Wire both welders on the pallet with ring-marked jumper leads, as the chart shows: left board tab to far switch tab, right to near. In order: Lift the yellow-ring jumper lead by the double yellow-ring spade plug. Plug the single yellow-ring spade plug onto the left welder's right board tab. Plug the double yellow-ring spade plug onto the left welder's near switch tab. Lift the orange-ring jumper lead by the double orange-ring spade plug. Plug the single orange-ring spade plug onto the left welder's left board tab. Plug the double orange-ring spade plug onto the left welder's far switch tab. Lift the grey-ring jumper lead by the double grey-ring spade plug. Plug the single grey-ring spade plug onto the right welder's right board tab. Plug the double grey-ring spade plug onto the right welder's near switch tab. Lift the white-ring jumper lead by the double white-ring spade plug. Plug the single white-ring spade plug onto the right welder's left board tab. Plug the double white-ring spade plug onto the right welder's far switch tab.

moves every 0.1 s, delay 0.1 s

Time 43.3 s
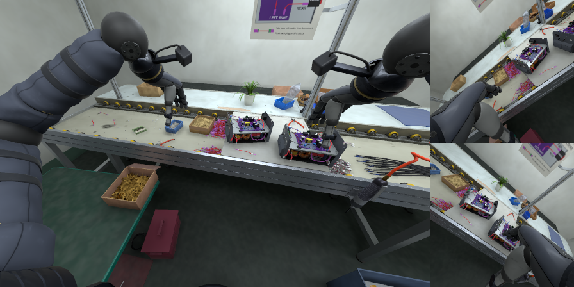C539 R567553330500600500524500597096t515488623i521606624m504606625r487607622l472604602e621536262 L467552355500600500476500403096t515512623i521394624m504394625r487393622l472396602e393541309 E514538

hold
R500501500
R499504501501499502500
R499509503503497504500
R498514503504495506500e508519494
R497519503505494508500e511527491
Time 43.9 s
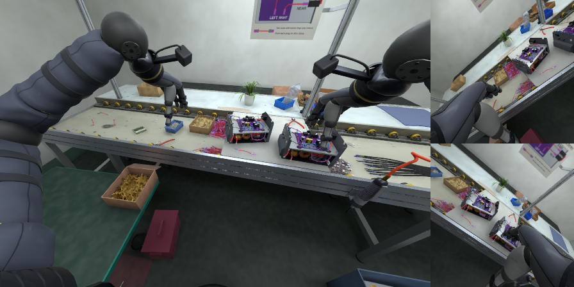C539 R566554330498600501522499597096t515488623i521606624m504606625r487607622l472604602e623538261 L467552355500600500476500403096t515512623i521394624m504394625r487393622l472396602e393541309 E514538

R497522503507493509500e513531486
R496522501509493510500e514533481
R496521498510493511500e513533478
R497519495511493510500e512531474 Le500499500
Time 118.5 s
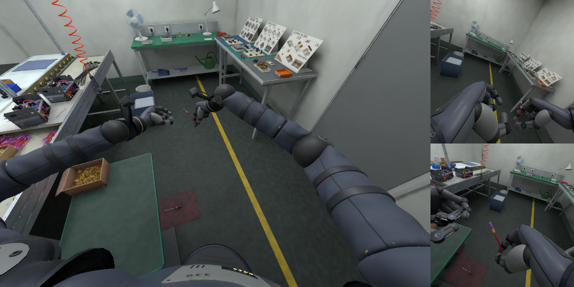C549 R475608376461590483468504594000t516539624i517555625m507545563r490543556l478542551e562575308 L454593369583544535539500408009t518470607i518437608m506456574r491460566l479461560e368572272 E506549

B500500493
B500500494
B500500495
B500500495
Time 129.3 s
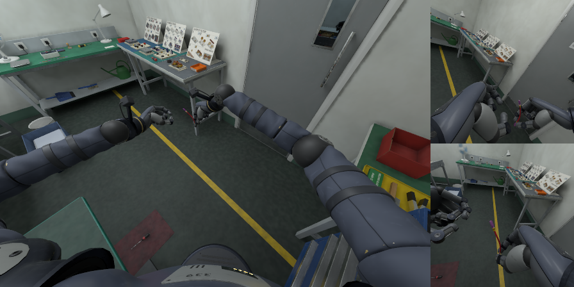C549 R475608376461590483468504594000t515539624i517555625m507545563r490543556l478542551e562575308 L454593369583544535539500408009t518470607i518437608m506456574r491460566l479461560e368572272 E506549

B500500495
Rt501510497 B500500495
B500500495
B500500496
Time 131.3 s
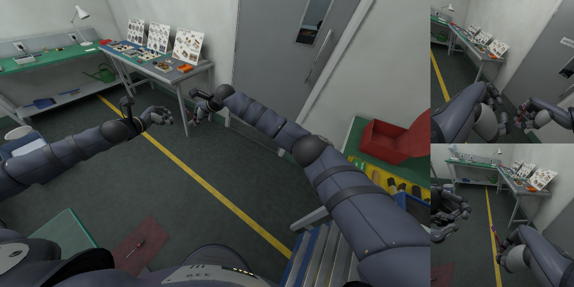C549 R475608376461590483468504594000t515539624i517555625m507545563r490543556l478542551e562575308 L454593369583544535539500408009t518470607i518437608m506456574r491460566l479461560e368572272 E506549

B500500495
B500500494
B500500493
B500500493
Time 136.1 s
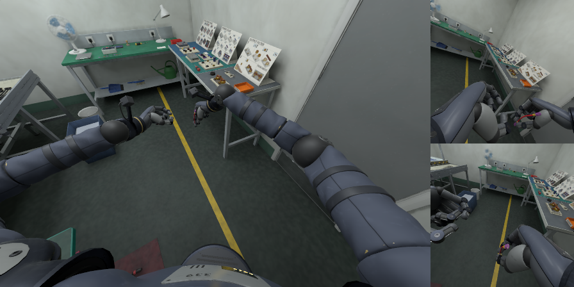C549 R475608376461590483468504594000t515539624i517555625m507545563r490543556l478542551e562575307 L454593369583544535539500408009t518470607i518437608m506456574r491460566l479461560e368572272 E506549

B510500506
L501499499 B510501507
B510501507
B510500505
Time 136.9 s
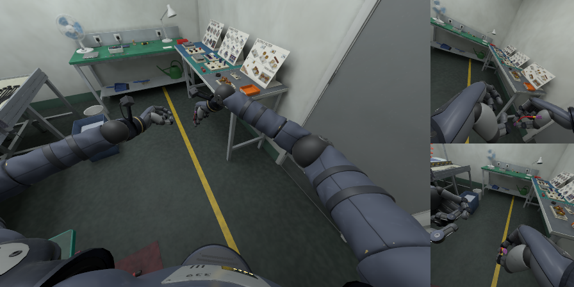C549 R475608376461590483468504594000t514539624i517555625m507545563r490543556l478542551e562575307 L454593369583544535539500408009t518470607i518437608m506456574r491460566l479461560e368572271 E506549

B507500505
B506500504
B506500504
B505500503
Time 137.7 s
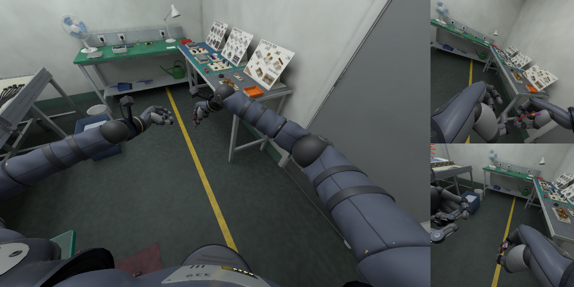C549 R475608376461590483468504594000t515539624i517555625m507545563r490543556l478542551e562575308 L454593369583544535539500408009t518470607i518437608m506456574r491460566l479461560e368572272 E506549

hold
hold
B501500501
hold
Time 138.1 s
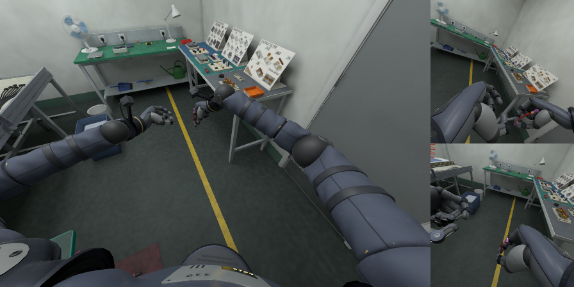C549 R475608376461590483468504594000t514539624i517555625m507545563r490543556l478542551e562575308 L454593369583544535539500408009t518470607i518437608m506456574r491460566l479461560e368572272 E506549

B502500501
B502500501
R500500500 B502500501
B503500502
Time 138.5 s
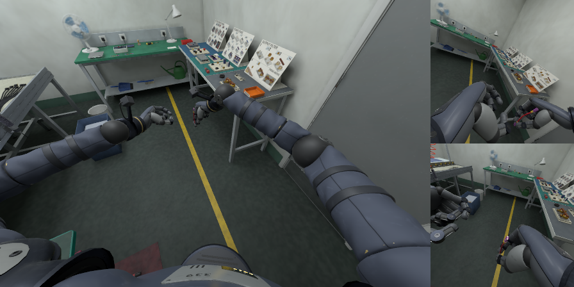C549 R475608376461590483468504594000t515539624i517555625m507545563r490543556l478542551e562575308 L454593369583544535539500408009t518470607i518437608m506456574r491460566l479461560e368572272 E506549

B503500502
B503500502
B504500502
B504500503
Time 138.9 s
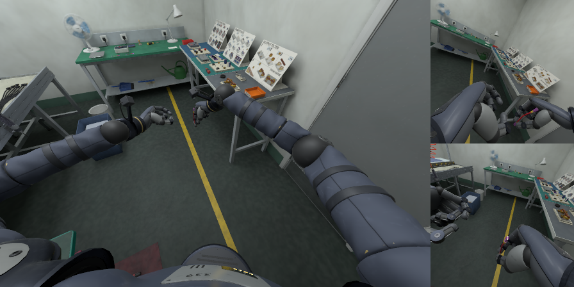C549 R475608376461590483468504594000t515539624i517555625m507545563r490543556l478542551e562575308 L454593369583544535539500408009t518470607i518437608m506456574r491460566l479461560e368572272 E506549

B504500503
B504500503
B505500502
B505500503
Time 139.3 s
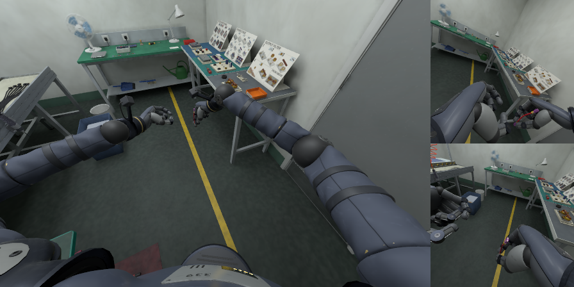C549 R475608376461590483468504594000t515539624i517555625m507545563r490543556l478542551e562575308 L454593369583544535539500408009t518470607i518437608m506456574r491460566l479461560e368572272 E506549

B505500503
B505500503
B505500503
B505500503
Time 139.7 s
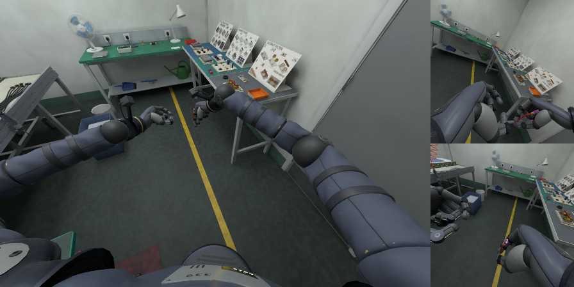C549 R475608376461590483468504594000t514539624i517555625m507545563r490543556l478542551e562575308 L454593369583544535539500408009t518470607i518437608m506456574r491460566l479461560e368572272 E506549

B505500504
B505500504
B505500503
B506500503
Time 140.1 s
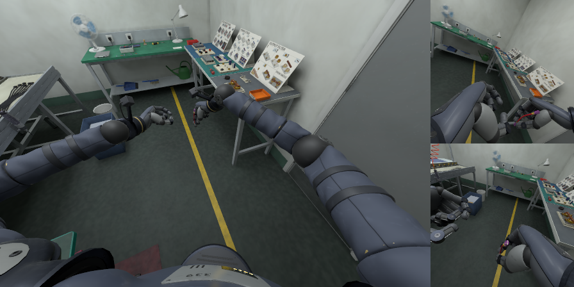C549 R475608376461590483468504594000t515539624i517555625m507545563r490543556l478542551e562575308 L454593369583544535539500408009t518470607i518437608m506456574r491460566l479461560e368572272 E506549

B506500504
B505500504
B505500503
B505500503
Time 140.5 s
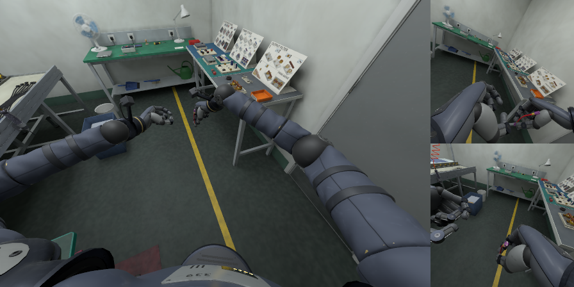C549 R475608376461590483468504594000t515539624i517555625m507545563r490543556l478542551e562575308 L454593369583544535539500408009t518470607i518437608m506456574r491460566l479461560e368572272 E506549

B505500503
B505500503
B505500503
B504500503
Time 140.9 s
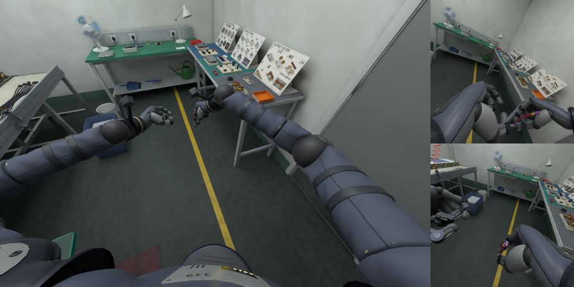C549 R475608376461590483468504594000t514539624i517555625m507545563r490543556l478542551e562575308 L454593369583544535539500408009t518470607i518437608m506456574r491460566l479461560e368572272 E506549

B504500503
B504500503
B504500502
B504500502
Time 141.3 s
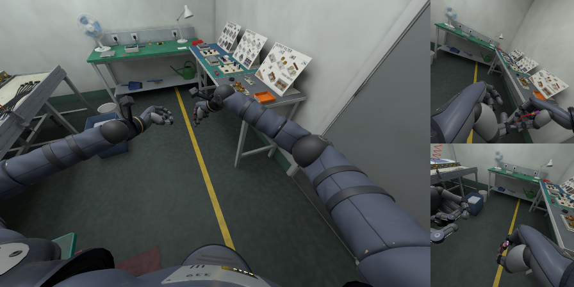C549 R475608376461590483468504594000t514539624i517555625m507545563r490543556l478542551e562575308 L454593369583544535539500408009t518470607i518437608m506456574r491460566l479461560e368572272 E506549

B503500502
B503500502
B503500502
B502500501
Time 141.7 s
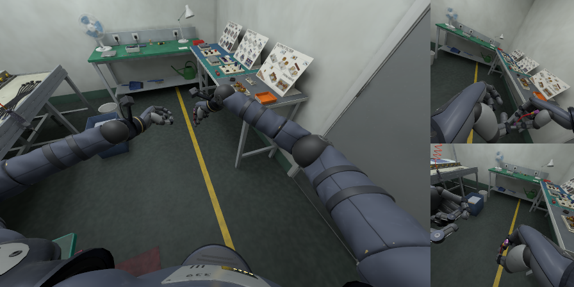C549 R475608376461590483468504594000t514539624i517555625m507545563r490543556l478542551e562575308 L454593369583544535539500408009t518470607i518437608m506456574r491460566l479461560e368572272 E506549

B502500501
hold
B501500501
B501500501
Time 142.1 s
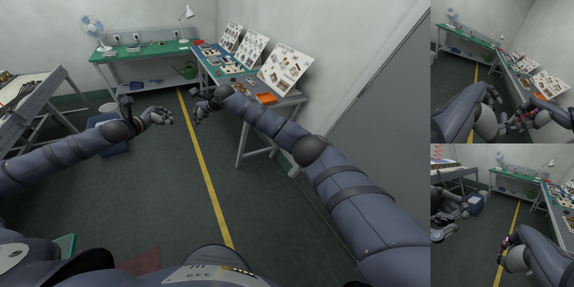C549 R475608376461590483468504594000t515539624i517555625m507545563r490543556l478542551e562575308 L454593369583544535539500408009t518470607i518437608m506456574r491460566l479461560e368572272 E506549

hold
B502500501
B509500505
B522501514
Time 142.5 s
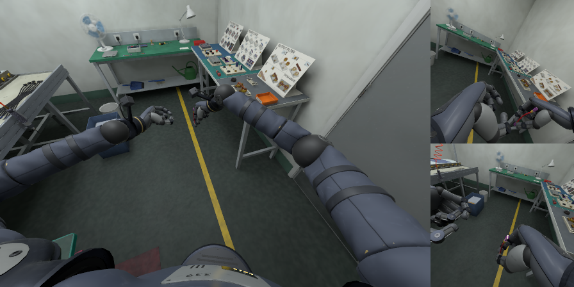C549 R475608376461591483468504594000t514539624i517555625m507545563r490543556l478542551e562576308 L454593369583544535539500408009t518470607i518437608m506456574r491460566l479461560e368572272 E506549

B536501523
B548502528
R499504505 L499503505 B555502532
B557502534
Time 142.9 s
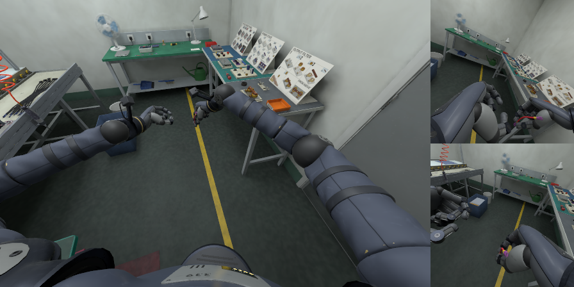C549 R475608376461590483468504595000t514539624i517555625m507545563r490543556l478542551e563576304 L454593369583544535539500408009t518470607i518437608m506456574r491460566l479461560e369572271 E506549

R499499499 B555502533
B548502530
B538501523
B525501514
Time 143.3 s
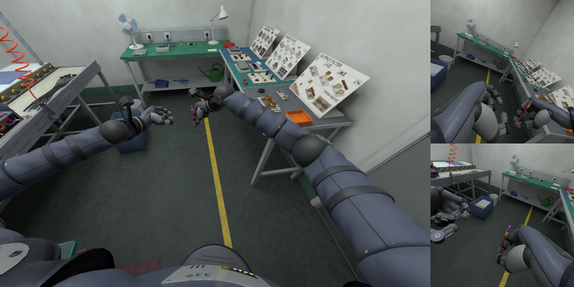C549 R475608375461590482467504594000t515539624i517555625m507545563r490543556l478542551e562575307 L454594369583544535539500408009t518470607i518437608m506456574r491460566l479461560e368572271 E506549

R502498497 L502498497 B511500506
hold
L501497495 B500500502
hold
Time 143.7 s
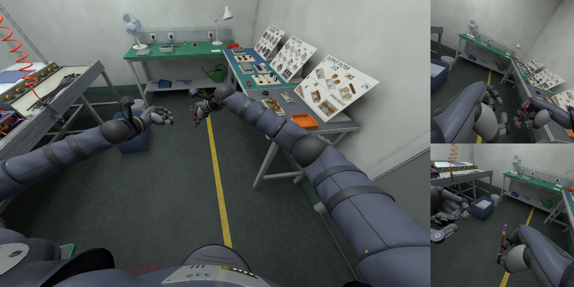C549 R475608376461590482467504594000t515539624i517555625m507545563r490543556l478542551e562575308 L454593369583544535539500408009t518470607i518437608m506456574r491460566l479461560e368572272 E506549

hold
hold
B501500502
B502500502
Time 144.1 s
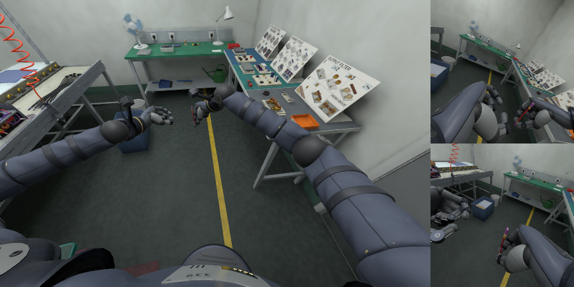C549 R475608375461590482468504594000t515539624i517555625m507545563r490543556l478542551e563575307 L454594369583544535539500408009t518470607i518437608m506456574r491460566l479461560e368572271 E506549

hold
B502500502
B503500502
B503500502
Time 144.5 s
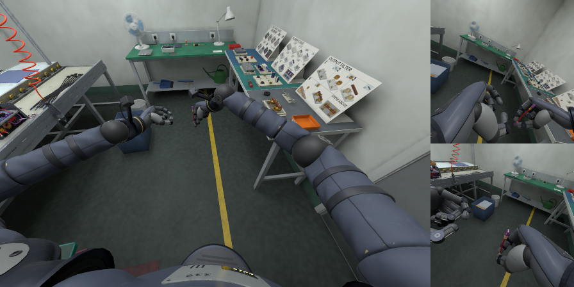C549 R475608376461590483468504594000t515539624i517555625m507545563r490543556l478542551e562576308 L454593369583544535539500408009t518470607i518437608m506456574r491460566l479461560e368572272 E506549

B503500502
B504500503
B504500503
B504500503
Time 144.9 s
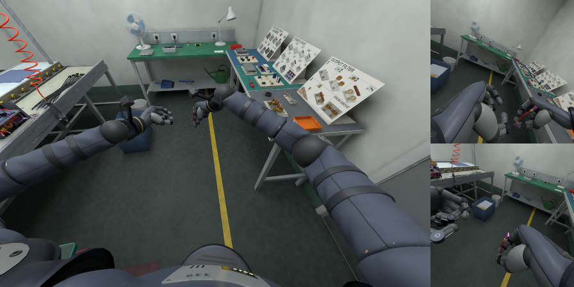C549 R475608376461590483468504594000t515539624i517555625m507545563r490543556l478542551e562576308 L454593369583544535539500408009t518470607i518437608m506456574r491460566l479461560e368572272 E506549

B504500503
B504500504
B504500504
B505500504
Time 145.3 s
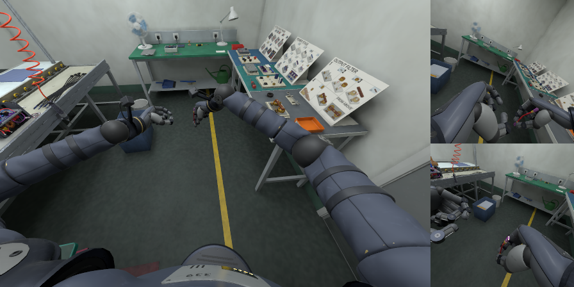C549 R475608376461590483468504594000t515539624i517555625m507545563r490543556l478542551e562575308 L454593369583544535539500408009t518470607i518437608m506456574r491460566l479461560e368572272 E506549

B505500503
B505500504
B505500504
B506500504
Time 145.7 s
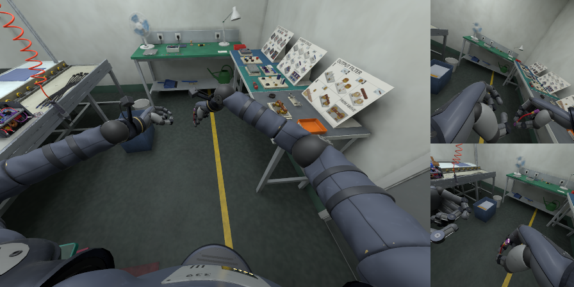C549 R475608376461590483468504594000t515539624i517555625m507545563r490543556l478542551e562575308 L454593369583544535539500408009t518470607i518437608m506456574r491460566l479461560e368572272 E506549

B506500504
B505500504
B505500504
B505500504
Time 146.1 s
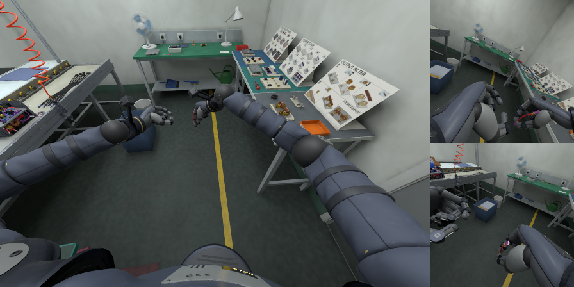C549 R475608376461590483468504594000t514539624i517555625m507545563r490543556l478542551e562575308 L454593369583544535539500408009t518470607i518437608m506456574r491460566l479461560e368572272 E506549

B505500504
B506500504
B506500504
B505500504
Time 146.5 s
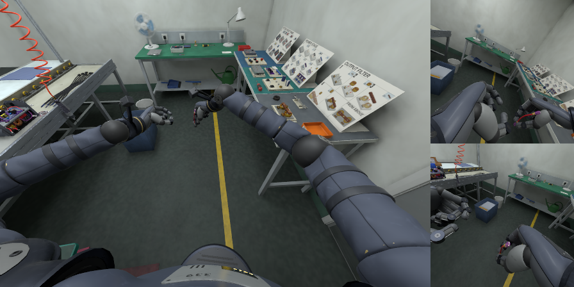C549 R475608376461590483468504594000t514539624i517555625m507545563r490543556l478542551e562576308 L454593369583544535539500408009t518470607i518437608m506456574r491460566l479461560e368572272 E506549

B505500504
B505500504
B504500504
B504500504
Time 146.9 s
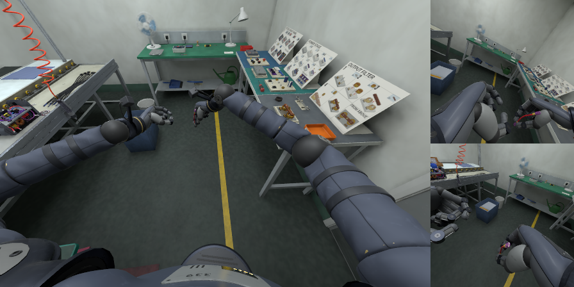C549 R475608376461590483468504594000t515539624i517555625m507545563r490543556l478542551e562576308 L454593369583544535539500408009t518470607i518437608m506456574r491460566l479461560e368572272 E506549

B504500503
B504500503
B504500503
B503500503
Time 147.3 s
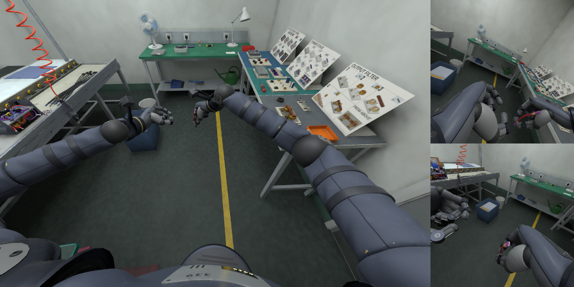C549 R475608376461590483468504594000t514539624i517555625m507545563r490543556l478542551e562575308 L454593369583544535539500408009t518470607i518437608m506456574r491460566l479461560e368572272 E506549

B503500502
B503500502
B503500502
hold
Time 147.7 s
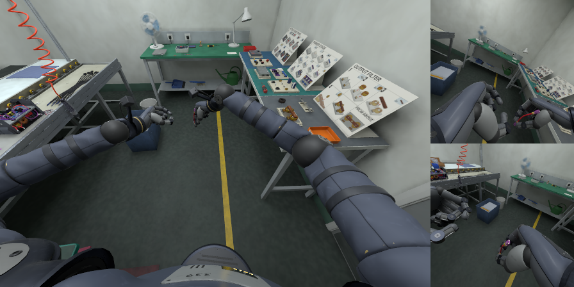C549 R475608376461590483468504594000t514539624i517555625m507545563r490543556l478542551e562576308 L454593369583544535539500408009t518470607i518437608m506456574r491460566l479461560e368572272 E506549

B502500501
hold
B501500501
hold
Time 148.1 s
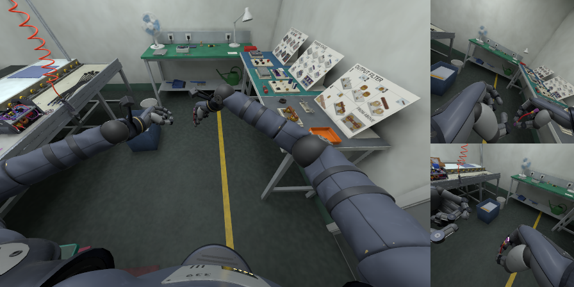C549 R475608376461590483468504594000t515539624i517555625m507545563r490543556l478542551e562575308 L454593369583544535539500408009t518470607i518437608m506456574r491460566l479461560e368572272 E506549

hold
hold
hold
B501500501
